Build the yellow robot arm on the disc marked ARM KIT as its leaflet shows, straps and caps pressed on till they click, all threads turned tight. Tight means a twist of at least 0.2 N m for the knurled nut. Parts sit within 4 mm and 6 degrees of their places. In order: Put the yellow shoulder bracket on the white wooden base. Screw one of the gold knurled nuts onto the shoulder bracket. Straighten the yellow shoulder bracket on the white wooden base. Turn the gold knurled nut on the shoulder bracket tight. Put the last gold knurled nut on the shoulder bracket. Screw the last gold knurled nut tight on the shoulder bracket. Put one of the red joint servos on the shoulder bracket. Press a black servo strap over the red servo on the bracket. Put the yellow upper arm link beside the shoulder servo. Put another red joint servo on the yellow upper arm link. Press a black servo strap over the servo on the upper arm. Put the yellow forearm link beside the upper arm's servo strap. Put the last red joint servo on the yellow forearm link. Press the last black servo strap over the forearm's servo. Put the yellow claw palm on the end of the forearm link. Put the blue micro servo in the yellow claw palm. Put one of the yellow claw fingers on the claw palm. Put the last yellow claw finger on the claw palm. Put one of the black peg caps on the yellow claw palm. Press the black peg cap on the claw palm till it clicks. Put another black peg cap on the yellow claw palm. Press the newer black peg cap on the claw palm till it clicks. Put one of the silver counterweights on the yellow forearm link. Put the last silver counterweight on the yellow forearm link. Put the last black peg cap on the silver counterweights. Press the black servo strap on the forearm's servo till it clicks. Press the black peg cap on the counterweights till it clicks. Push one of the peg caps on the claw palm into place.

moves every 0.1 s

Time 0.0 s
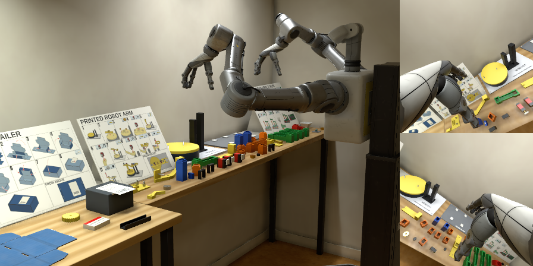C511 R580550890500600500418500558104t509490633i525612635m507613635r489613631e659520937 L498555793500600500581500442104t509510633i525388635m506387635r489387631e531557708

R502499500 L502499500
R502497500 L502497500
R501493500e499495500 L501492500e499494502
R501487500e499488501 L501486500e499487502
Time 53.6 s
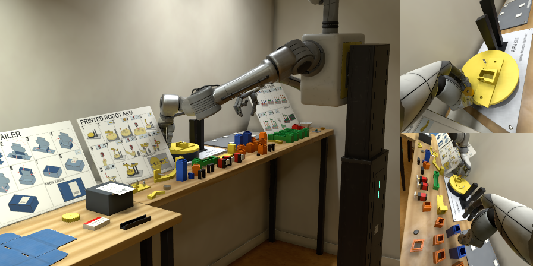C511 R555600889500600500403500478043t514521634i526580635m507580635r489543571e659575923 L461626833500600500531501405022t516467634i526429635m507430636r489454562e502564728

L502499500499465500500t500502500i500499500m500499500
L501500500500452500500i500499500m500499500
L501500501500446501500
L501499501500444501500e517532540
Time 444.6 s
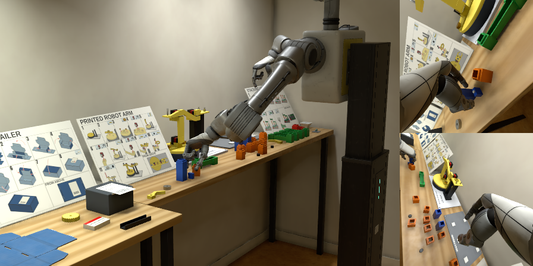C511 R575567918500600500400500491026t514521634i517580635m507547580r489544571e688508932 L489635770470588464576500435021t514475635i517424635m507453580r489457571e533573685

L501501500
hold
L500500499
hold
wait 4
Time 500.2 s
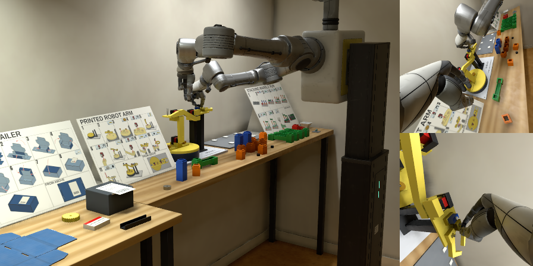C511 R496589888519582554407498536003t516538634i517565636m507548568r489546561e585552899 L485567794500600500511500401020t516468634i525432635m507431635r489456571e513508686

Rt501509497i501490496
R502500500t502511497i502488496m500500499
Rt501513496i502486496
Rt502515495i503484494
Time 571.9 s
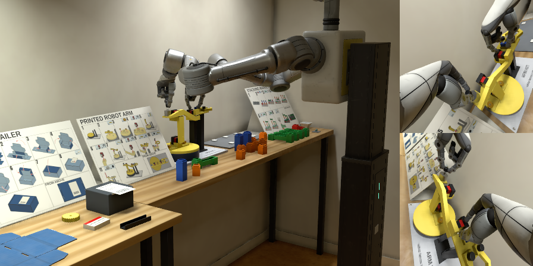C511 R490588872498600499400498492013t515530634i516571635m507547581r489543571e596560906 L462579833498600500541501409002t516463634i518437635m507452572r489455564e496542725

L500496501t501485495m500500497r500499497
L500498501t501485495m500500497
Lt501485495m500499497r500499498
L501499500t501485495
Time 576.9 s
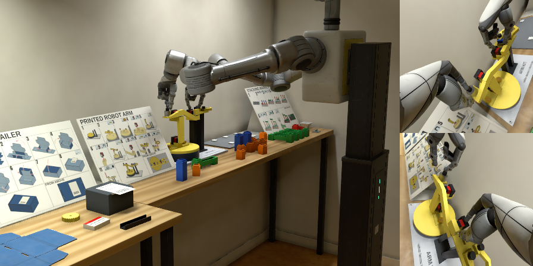C511 R491588872497600499400497492013t515530634i516573636m507547580r489543571e596560906 L463580828498600499541500409011t515469635i517432634m506453580r489456571e497541722

Li499495502
Ri500502500 Li500495502
Li500494502
Ri500502500 L502508500i500494502
Ri500501501 L503500499i500493502
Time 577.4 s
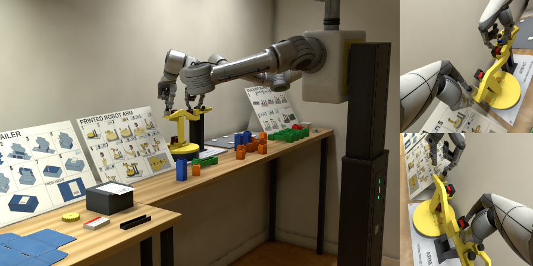C511 R490588872497600499400497492013t515530634i516572635m507547581r489543571e596561906 L463580828498600499542499409011t515470635i516430635m506453580r489456571e497541721

Ri500501501 L506491494498499499500
L511483487499499499500
L519488474500498499500i500501500
L528501461501497499500i500503499
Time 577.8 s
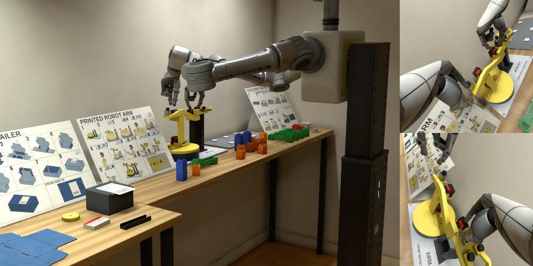C511 R490588872498600499400498492012t515530634i517570635m507547580r489543571e596560906 L469576820499600498544499410013t515469635i517426637m506453580r489456571e498538714

R504509500i499505501 L530511457501497500500i499504499
R503507501 L528514459500498499500
R502506501 L524513466500498499500
R502504501 L519511473500498499500
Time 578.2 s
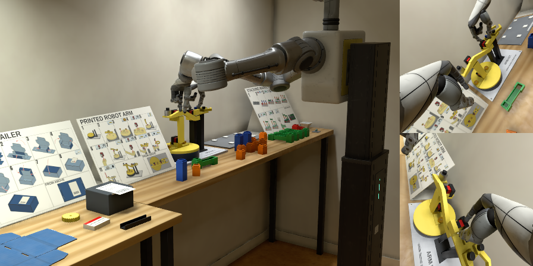C511 R490588872498600499400498492013t515530634i516571635m507547581r489543571e596560906 L480581803499600500547500412012t515470635i516429636m506453580r489456571e507535695

R502502501 L515509479500498499500
R502500501 L512506484
R502498501 L509504488i501500500
R502495501i499502501 L507502492
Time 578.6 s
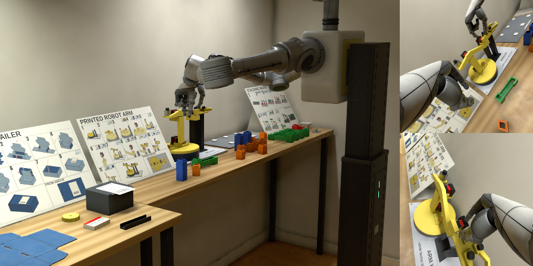C511 R491587872500600499400500492014t515530634i516573636m507547581r489543571e596560906 L484584796500600500548500413012t515470635i517429636m506453580r489456571e512533687

R502493500i499500500 L506501495500499500500
R502492500i500497500 L505501496
R502493500i501497499 Li499500500
R502494500 L502500499
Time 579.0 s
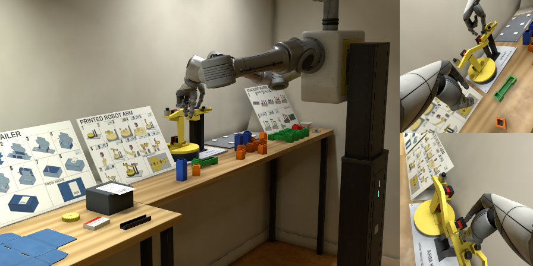C511 R491584872500600500400500492013t515530634i516571636m507547580r489543571e595558906 L485585795500600500549500413012t515470635i517429636m506453580r489456571e513532685

L502500499
hold
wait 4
L502498500
hold
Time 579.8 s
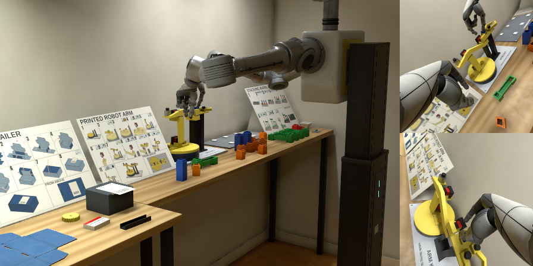C511 R491584872500600500400500492012t515530634i517570635m507547580r489543571e595558906 L485585795500600500549500413012t515470635i516429636m506453580r489456571e514531685

hold
R502492503500498500500
R503486507500495500500t500499500i500501500
R505488517500487500500
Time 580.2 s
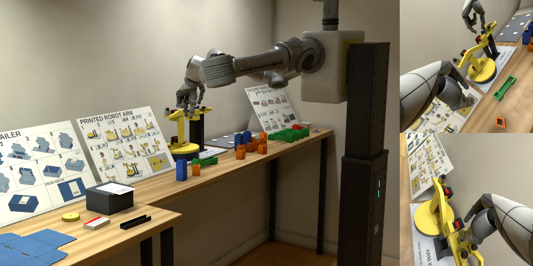C511 R491581874500600500401500489013t515530634i517571635m507547581r489543571e596556908 L485585795500600500549500413012t515470635i516429636m506453580r489456571e514531685

R507493525500481500500
R508496528500479501500
R508499526500480501500
R506502521500483500500 L502499500
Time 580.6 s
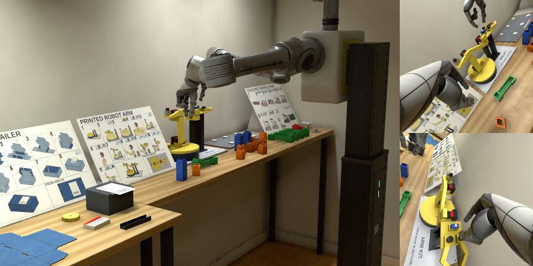C511 R494580884499600501408500460014t515529634i517571635m507547581r489543571e600551914 L485585795500600500549500413012t515470635i516429636m506453580r489456571e514531685

R505504516500488500500
R504506508500493500500
R503508503
R502507501
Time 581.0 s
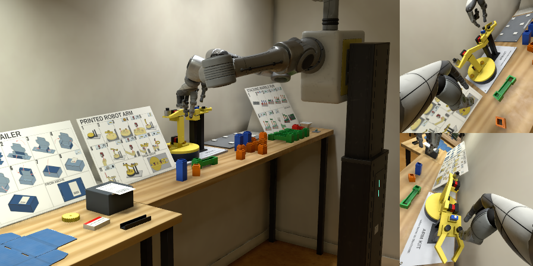C511 R495583889499600501414500449014t515529634i517571635m507547581r489543571e601550915 L485585795500600500549500413012t515470635i516429636m506453580r489456571e514531685

R502505501
R501503500
hold
hold
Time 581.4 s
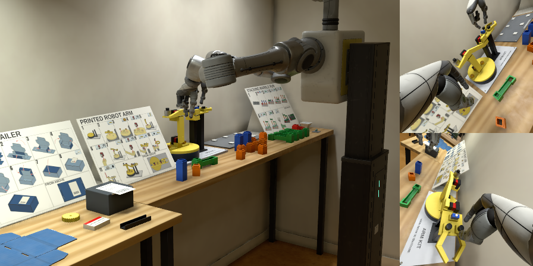C511 R494585889500600501414500449014t515529634i517571635m507547581r489543571e601551914 L485585795500600500549500413012t515470635i516429636m506453580r489456571e514531685

R502499500
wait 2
R502503500
R502507500499500500500
R502508500
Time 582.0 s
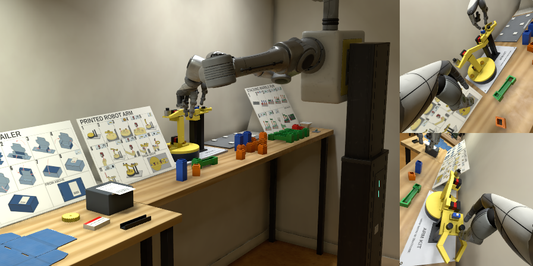C511 R495586889500600500414500449014t515529634i517571635m507547581r489543571e601552914 L485585795500600500549500413012t515470635i516429636m506453580r489456571e514531685

R502506501
R502504501
R502502500t500502500i499499500
R502501500t501506500i500496500
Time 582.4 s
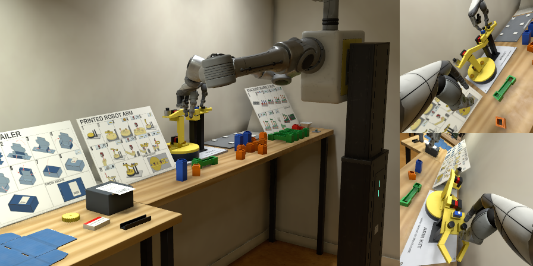C511 R495588889500600500414500449013t515530634i517571635m507547581r489543571e601553914 L485585795500600500549500413012t515470635i516429636m506453580r489456571e514531685

Ri500496500
R501500500t501505500i500495500
Rt501505500i500495500
Ri501495500
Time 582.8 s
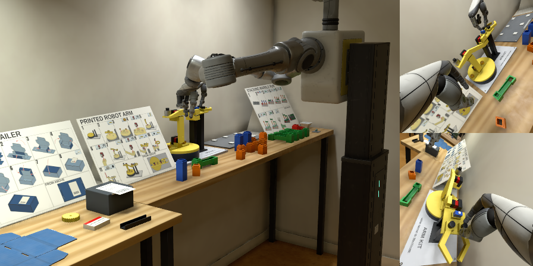C511 R495589889500600500414500449004t516536635i517566636m507547580r489543571e601553914 L485585795500600500549500413012t515470635i516429636m506453580r489456571e514531685

Rt500501499i500498499
R503499500t501506498i501494498m500500498r500500499
Rt501512496i502489496m500500496r500500497
R503499500t501515495i502487495
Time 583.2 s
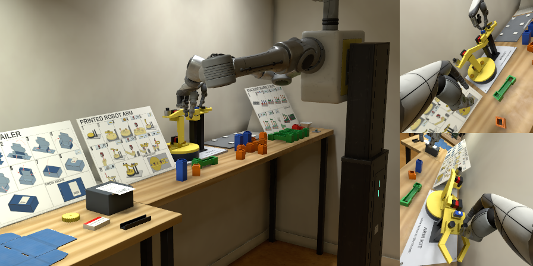C511 R495589889500600500414500449003t516537634i517564635m507548578r489543570e602553914 L485585795500600500549500413012t515470635i516429636m506453580r489456571e514531685

R504499499t501514496m500500497r500500497
Rt501513496i502487496m500500497r500500497
Rt501513496m500500497r500500497
R502498500t501513496m500500497r500500497
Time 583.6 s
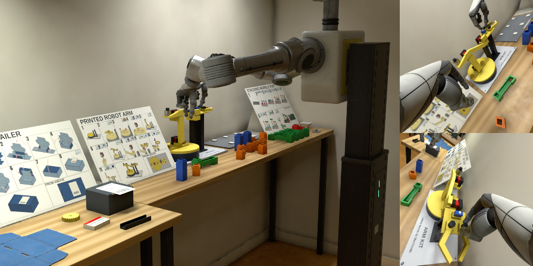C511 R495589889500600500414500449002t516538634i517564635m507548574r489543566e602554914 L485585795500600500549500413012t515470635i516429636m506453580r489456571e514531685

Rt501513496m500500497r500501497
Rt501513496m500500497r500501497
Rt501513495m500500497
Rt501510497i502490497
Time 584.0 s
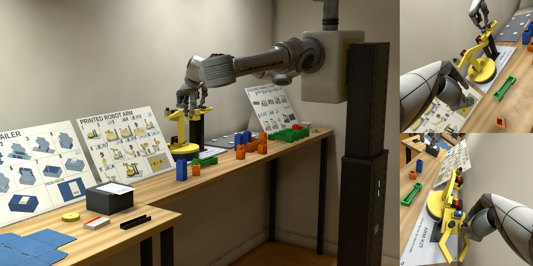C511 R495589888500600500414500449002t516538634i517564635m507548571r489544562e602554914 L485585795500600500549500413012t515470635i516429636m506453580r489456571e514531685

Rt500503499i500497499m500500501r500500501
Rt500499500i499500500m500500502
Ri500501500
Rt500499500
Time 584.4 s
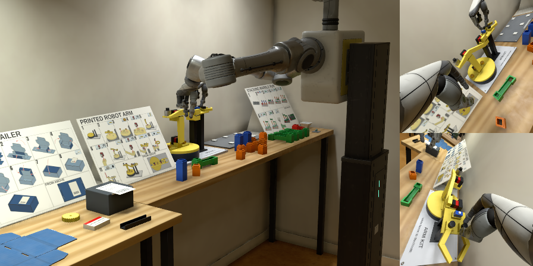C511 R496589888500600500414500449005t516536634i517566636m507548572r489544563e602554914 L485585795500600500549500413012t515470635i516429636m506453580r489456571e514531685

Ri500501500
Rt499497500i499502500
Rt499495500i499505499m500500502r500499503
Rr500499505
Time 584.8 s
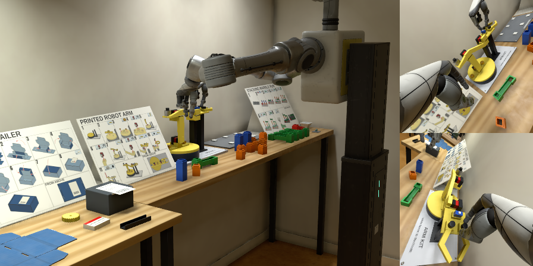C511 R496589888500600500414500449009t516533634i517568635m507548573r489544564e602554914 L485585795500600500549500413012t515470635i516429636m506453580r489456571e514531685

Ri500503500m500501504r500499506
R502498500m500500502
R502491500m500500502r500500503
R504483499500501500500m499500502
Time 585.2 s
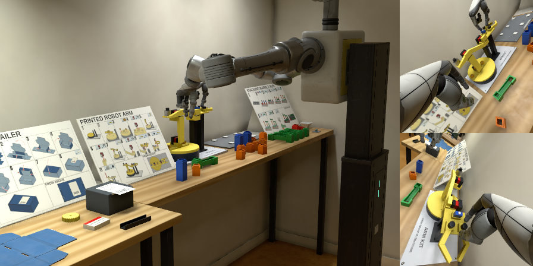C511 R496587888500600500414500449013t515531634i517571635m507548576r489543570e602553914 L485585795500600500549500413012t515470635i516429636m506453580r489456571e514531685

R516479496500506500500m499500502
R530480493500512500500m500500502e522500515
R547488490500519500500m500500502
R558497486500524500500
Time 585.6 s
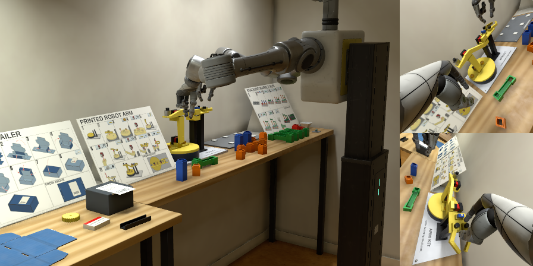C511 R507580885499600500406499465013t515530634i517571635m507548578r489543571e612554920 L485585795500600500549500413012t515470635i516429636m506453580r489456571e514531685

R561504485499525499500m500499501
R557507485499524499500m500499501
R549507487500521499500
R541506489500518499500m500500501
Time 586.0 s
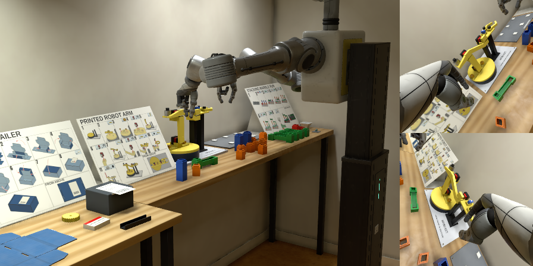C511 R531582879498600500400498500012t515530634i517571635m507547580r489543571e628564923 L486585795500600500549500413012t515470635i516429636m506453580r489456571e514531685

R532505492500514498500
R525504494500510498500
R518503496500507499500
R513502497500505499500
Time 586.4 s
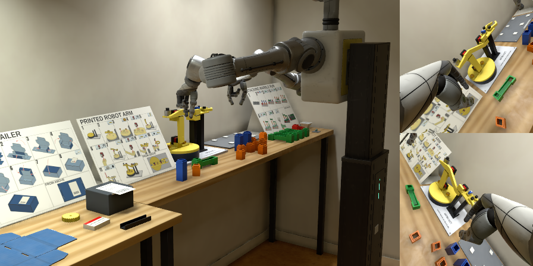C511 R542584876499600500401499517012t515530634i517571635m507547580r489543571e633568922 L485585795500600500549500413012t515470635i516429636m506453580r489456571e514531685

R509501498500503499500
R506501499500502499500
R504500499
R503499500
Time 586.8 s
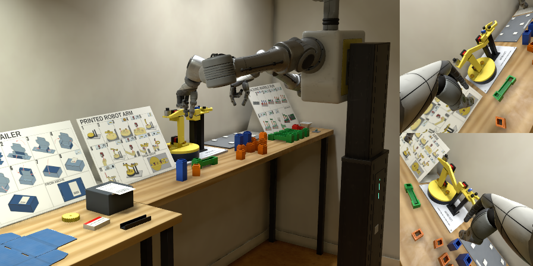C511 R544584875500600500402500520012t515530634i517571635m507547580r489543571e634569921 L485585795500600500549500413012t515470635i516429636m506453580r489456571e514531685

R503499500
hold
hold
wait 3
R500500500
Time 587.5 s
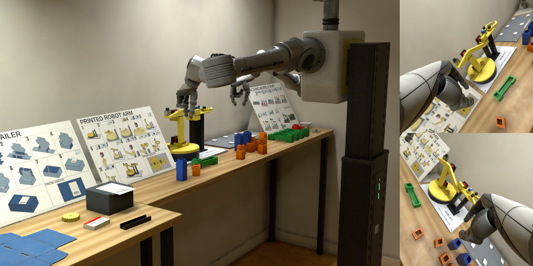C511 R545584875500600500402500520012t515530634i517571635m507547580r489543571e634569921 L485585795500600500549500413012t515470635i516429636m506453580r489456571e514531685

hold
hold
hold
hold
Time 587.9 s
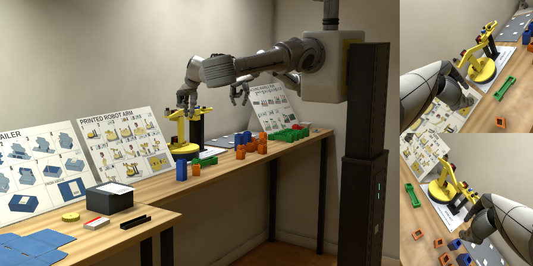C511 R544585875500600500402500520012t515530634i517571635m507547580r489543571e633569921 L485585795500600500549500413012t515470635i516429636m506453580r489456571e514531685

hold
hold
hold
hold
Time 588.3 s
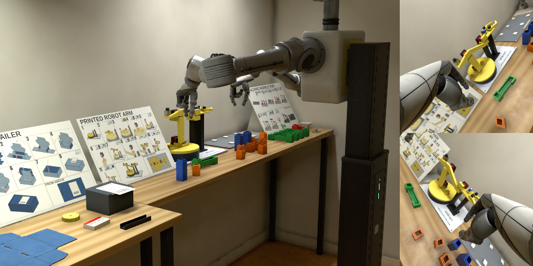C511 R544585875500600500402500520012t515530634i517571635m507547580r489543571e633569921 L485585795500600500549500413012t515470635i516429636m506453580r489456571e514531685

done
